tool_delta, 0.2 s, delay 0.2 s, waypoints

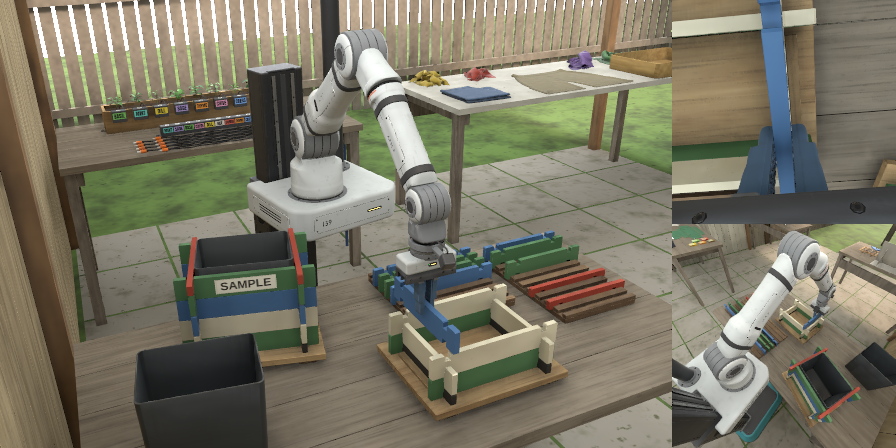R 156 690 1110, 0 100 0, -92 0 -39, 11. Base. Camera 880, -1 41 91, 100 3 0

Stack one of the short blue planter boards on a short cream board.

R501499530500500500489 B500500500
